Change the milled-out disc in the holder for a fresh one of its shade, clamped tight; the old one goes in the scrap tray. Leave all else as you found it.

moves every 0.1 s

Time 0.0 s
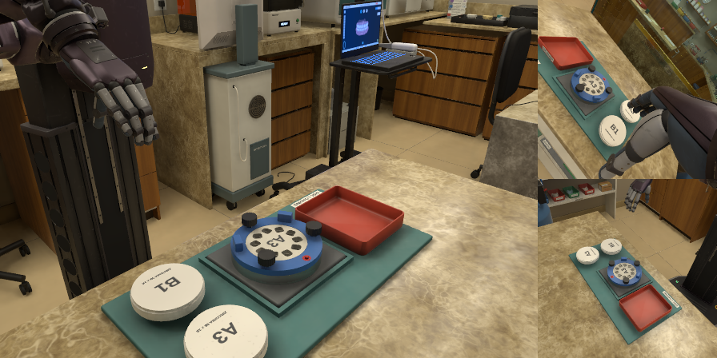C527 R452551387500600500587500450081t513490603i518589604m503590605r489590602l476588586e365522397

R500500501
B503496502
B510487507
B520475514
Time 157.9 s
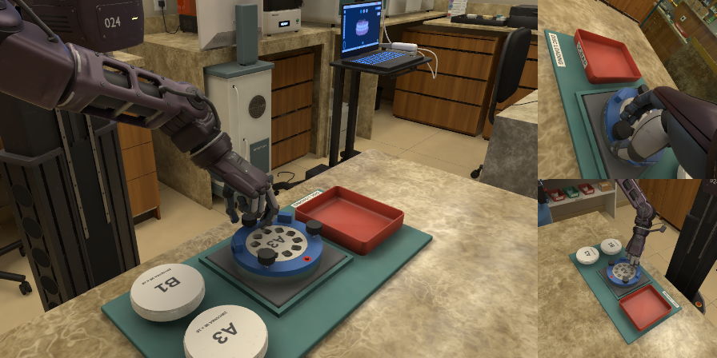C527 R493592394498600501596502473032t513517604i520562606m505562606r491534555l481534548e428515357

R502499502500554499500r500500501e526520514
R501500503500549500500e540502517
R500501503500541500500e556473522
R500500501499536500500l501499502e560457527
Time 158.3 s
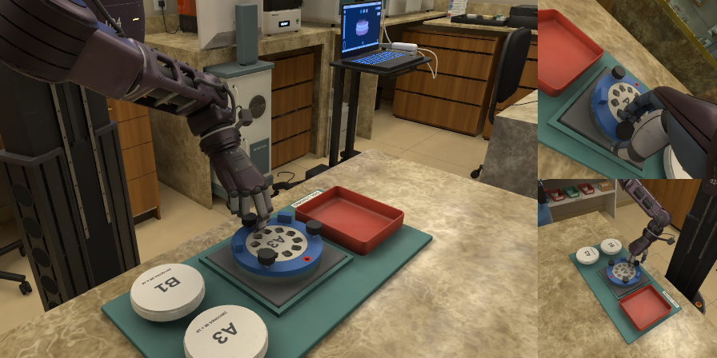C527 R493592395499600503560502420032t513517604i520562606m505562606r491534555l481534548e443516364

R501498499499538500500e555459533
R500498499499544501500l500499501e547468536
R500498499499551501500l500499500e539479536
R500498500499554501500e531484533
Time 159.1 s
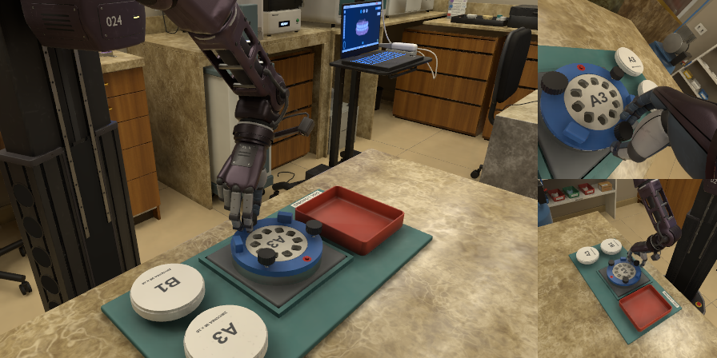C527 R493592394500600501466501406032t513517604i520562606m505562606r492534556l482532550e469499384

hold
Rt500503500i500495499m500496499
R500499501t500505500i500494499m500494499
R499499500500499500500i500494500
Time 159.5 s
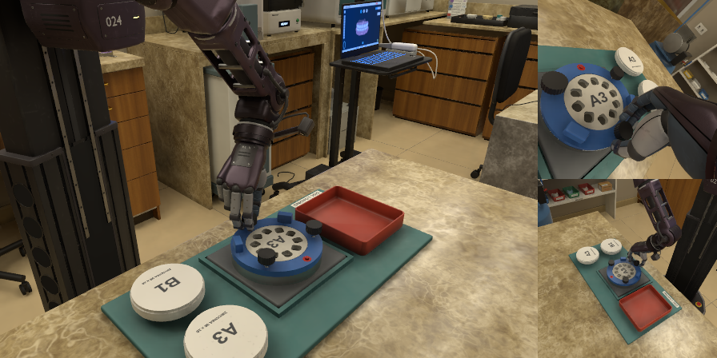C527 R493592394501600501466501406025t513520604i520557605m505557605r492534556l482532550e469499384

R499499500500483500500t500504500i500496500m500496500e499492499
R499500501500462500500t500504500i500496500m500496500
R499499501500449500500t500505499m500499500e491489489
R498499501500446500500t502526490i498488496m500489495r500500498l501501499e476503471
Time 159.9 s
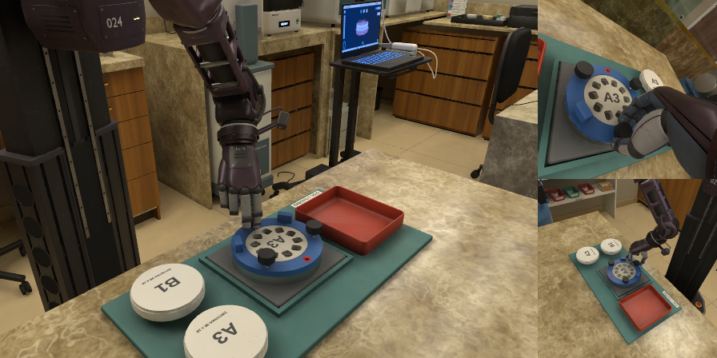C527 R493592394499600502520502402020t514522604i520553605m505555605r492534556l482533550e467496382

R499499501500446500500t505542475i497480490m499481489l501500498e464515461
R499500501500447500500t506544472i496477489m499478488r500500497
R500499500500447499500t505543473i495477489m499478488l500500498
R500499500500447499500t504539477i493482492m500479489r500500498l501500498
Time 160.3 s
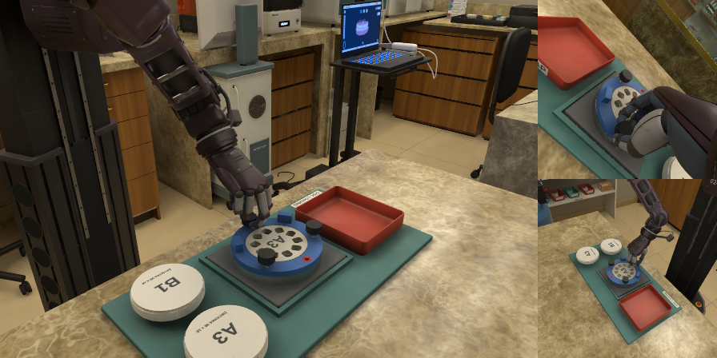C527 R493592395498600501583502444014t515526604i520552604m503554604r492534553l482533547e454498369

R500499499500447500500t502536481i495482493m501482492r500500498
R499499498499447500500t500531485i499483493m501484493r500500498l500500498
R498499498500447500500t496526489i502485495m500488495r500500498l500500498
R499500499500448500500t494521492i499489496m498490496r500500498e470508485
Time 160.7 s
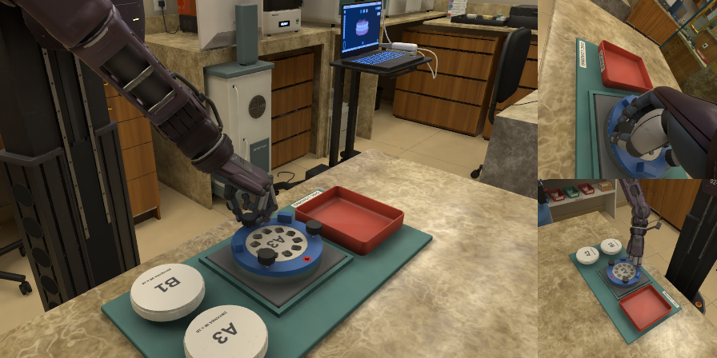C527 R493592395497600500598503518015t518526604i521552605m505554605r492533550l482533545e441496360

R500499499500464499500t492514496i498493498m500493498r500500498l500501498
R501499498501484498500t492509497i499495498m500495498r500501498e484512492
Rt493508497i499496499
Rr500501499l500501499
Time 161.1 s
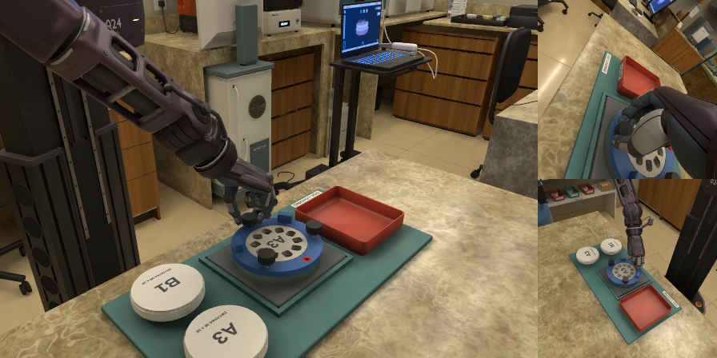C527 R492592395499600500591501541017t514524604i521553605m505555605r492534548l482534543e434500357

Rt495513496i498493498m500491497r500501499
Rt497509498i499495499m500494498
Rt500502500i500499500m500499500r500500501l500499500
Rt500498500i500502500m500502500r500499501
Rt500496500i500504500m500504500
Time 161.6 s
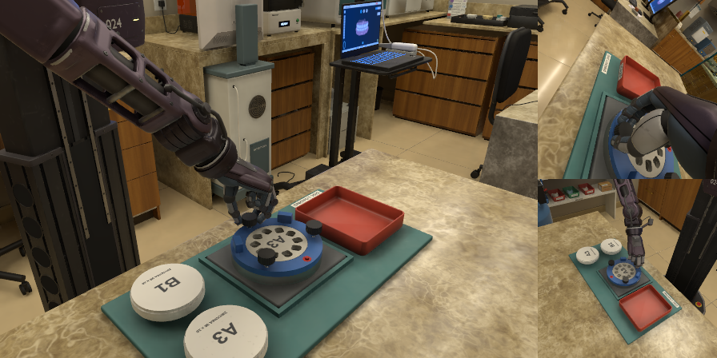C527 R493592395499600500591501541019t515523605i521553605m505556605r492534548l482534543e434500357

Rt499494500i500508500m500507500r500500501l500500501
Rt498494500i499508500m500505500r500499502l500500503
Rt498497500r500500505l501499503
Ri500502500
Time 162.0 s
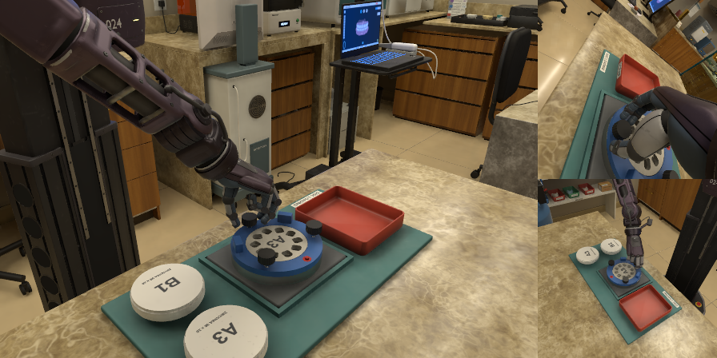C527 R493592394499600500592501540033t513517605i520562606m505562605r492533551l482533545e434500357

R500500502500508500500r500500503l501499502
R500500503500528500500i500499500r500500502
R499500501500545500500
R499498499499553500500r500500502l500500502
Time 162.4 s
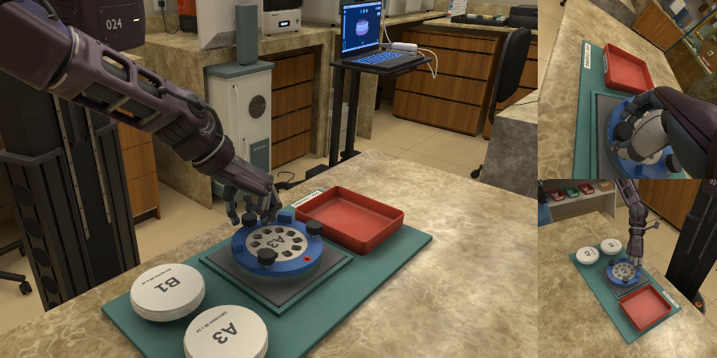C527 R493592395498600501600502506032t513517604i520562605m505562605r492534554l483532547e428510356

R500499500499554500500
R501499502500553500500e525519513
R501500502500550500500l500500501e535508516
R501500503500543500500e549483520
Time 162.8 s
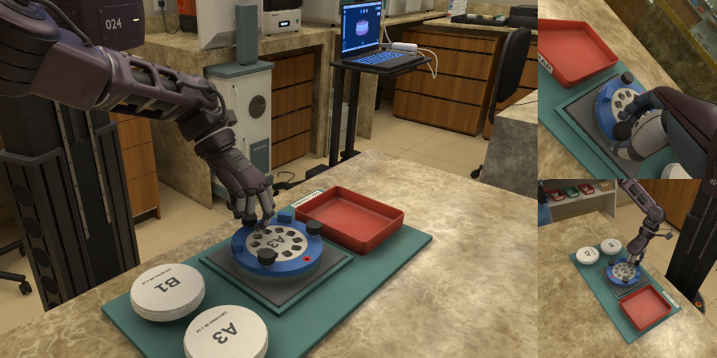C527 R493592394499600502576502436032t513517604i520562605m505562605r492534556l482532549e437518361

R500500502499536500500e556465525
R500499499498534500500l500501501e553459529
R500499499499541501500e548467535
R500498499499549501500e540476535
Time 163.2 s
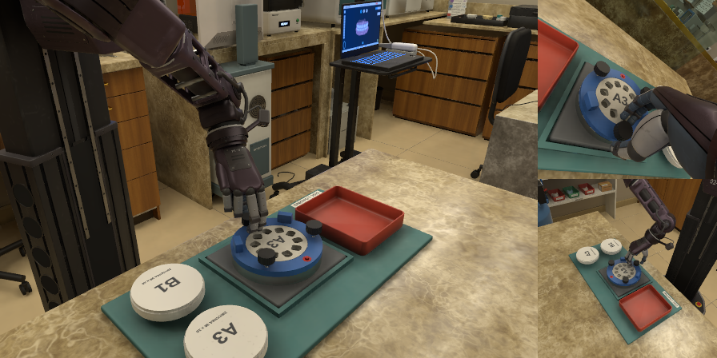C527 R493592394500600502532502405032t513517604i520562605m505562605r492534556l482533550e458505372

R500498500499553501500e532484532
R500499501499550500500e522492525
R500498501500533500500
R500499501
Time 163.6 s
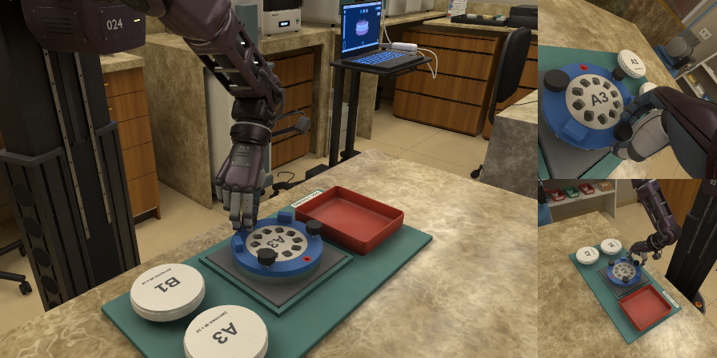C527 R493592394501600501468502405032t513517604i520562605m505562605r492534556l482533550e467501382

hold
R500499501
hold
hold
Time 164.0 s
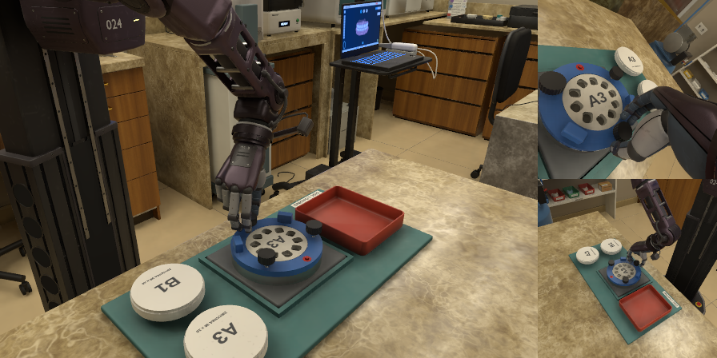C527 R493592394500600502466502406032t513517604i520562605m505562605r492534556l482533550e467501382

Rt500505500i500494500m500495500
Re503496503
Rt500505500i500494500m500495500
Rt500504500i500495500m500495500
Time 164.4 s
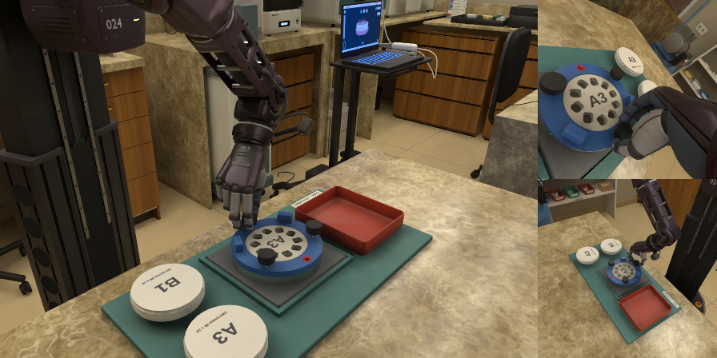C527 R493592394501600502466502406023t513521605i520556606m505557605r492534556l482533550e468500383

Rt500505499i500497499m500498499e502499502
Rt502522492i498489496m500490496r500500498l500500498
Rt505539478i497481491m499482490
Rt507544471i497477489m499478488r500500497
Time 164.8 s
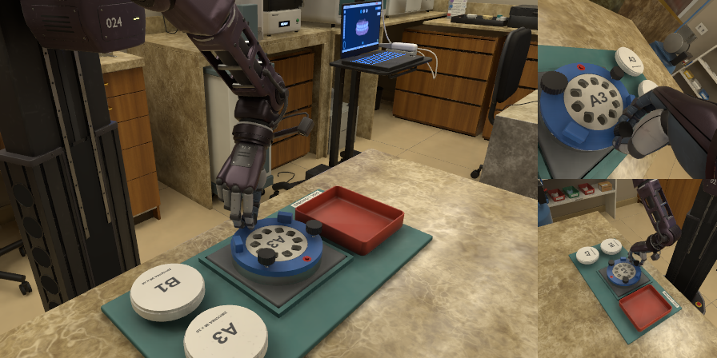C527 R493592394500600502466502406017t513524604i520553605m504554604r492534554l482533549e468500383

R499499501500497500500t507542473m500480489l501500498
R499499500500479500500t506542474i497476489m501479489r500500498e501488502
R499499500500459500500t505539477i499477490m500481491r500500498l501500498
R499499500499449500500t503536481i499481493m501484493r500500498l500500498e488492485
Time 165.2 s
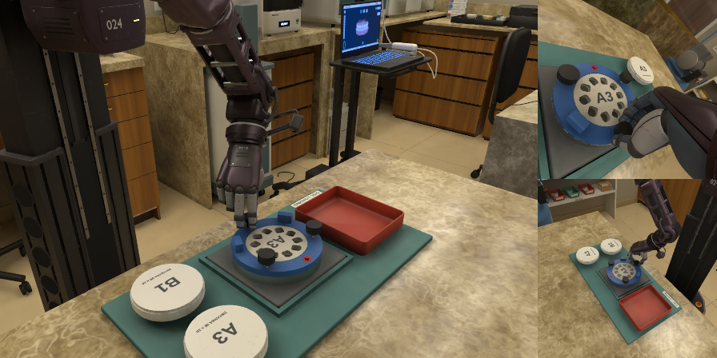C527 R493592394500600502494502400016t514525604i519553605m505553604r492534552l483533547e468496384

R500499500500446500500t501531485i498484494m499487494r500500498e474506469
R500500501500446500500t500524491i499489497m496489496r500500498l500500498e462515459
R500500500500447500500t499517494i499492497m499493497r499500498
R500500500500446499500t499512496i499494498m500495498r499501498l500500498
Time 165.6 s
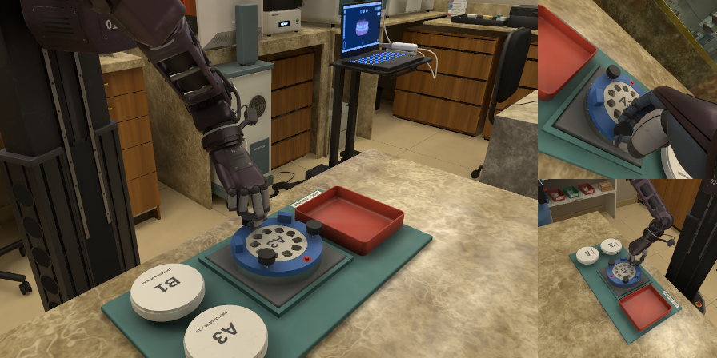C527 R493592395498600501566502425017t514524604i520553605m505554605r492533549l482533545e456499370

R500500500500446500500t498509497i499496499m501497499
R500500500500446500500t498512497i499496499l500501499
R499500500500446500500t499519494i499492498m500493498r500501499
R499500499500446500500t501530488i498487495m499488495e454517476
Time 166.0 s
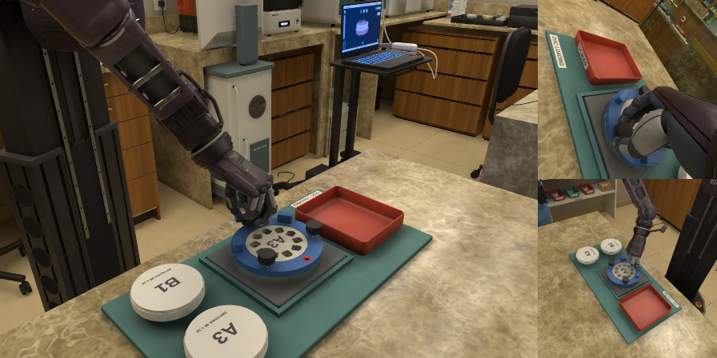C527 R493592395498600500600502492018t513523604i520553605m505554605r491534548l482534543e443496362

R499500500500449500500t502533485i498484494m499485493r500501499l500501500e464517482
R501499499501467498500i497483493m500484493r500501499
Rt502530486m500484493
Rt501528488i497485494m499486494
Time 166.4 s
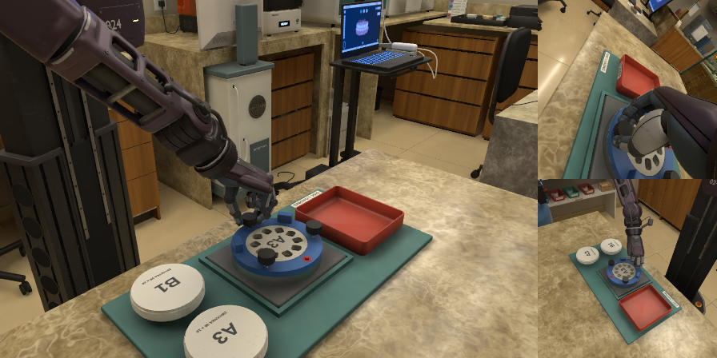C527 R493592395499600500592501540017t513525604i520553605m506554605r492536547l482535543e434500357

Rt500525490i498487496m499488495r500501500l500500499
Rt500521492i498489497m500490496
Rt500511497i499494498m500495498
Rt500501500i500500499m500499500r500499500l500500501
Rt500498500i500502500m500502500r500499500
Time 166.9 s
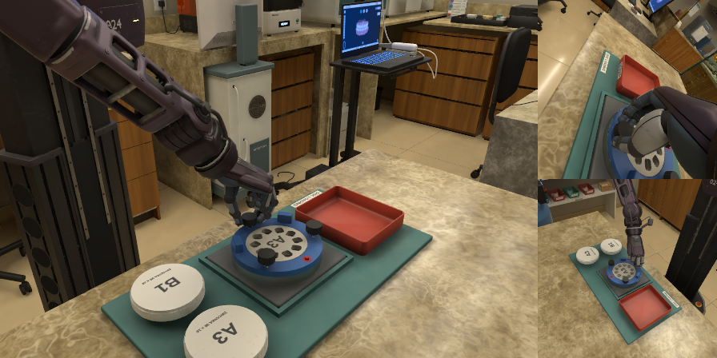C527 R493592395499600500592501540019t514523605i521554605m505555605r492536547l481535543e434500357

Rt500497500i500504500m500504500
Rt499493500i499507500m500508500r500500501l500500501
Rt499493500i499507500m500506500r500500503
Rt499496500i500504500m500503500r500499503l501498503
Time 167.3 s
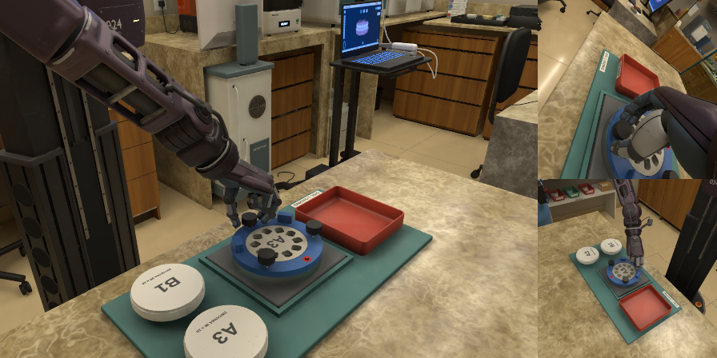C527 R493592394499600500592501539033t513516605i520561605m505562605r492535549l481535544e434500357

Rt500499500i500501500r500499506l501499503
R500500502500511500500t500501500r500499504l501499505
R500500502500532500500r500499504
R498499500500548500500r500500502l500499502
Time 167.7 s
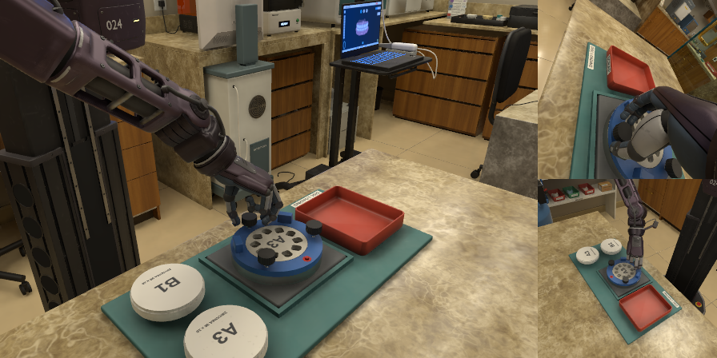C527 R493592395498600500599502511033t513517605i520562605m505562605r492534554l482533549e431506356

R498498499499554500500l500500501
R500499501499553500500r500500501l500500501e514526509
R501500502500553500500e528517514
R501501503500552500500e543500519
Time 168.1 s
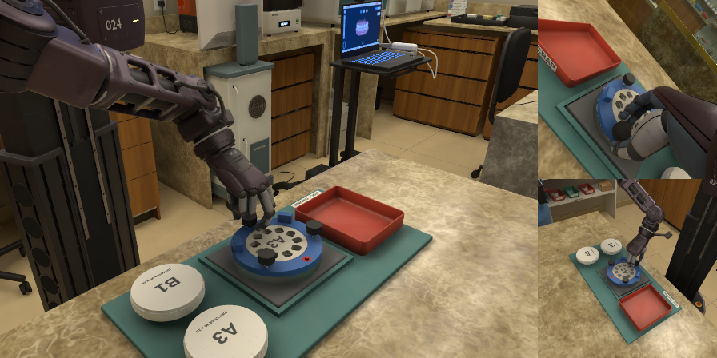C527 R493592394498600502579503439033t513517605i520562605m505562605r492534555l482533550e434517359

R501501503500550500500e563471529
R501499501499550500500e570454539
R501497498498552500500e559461543
R500498499498554501500e543476539
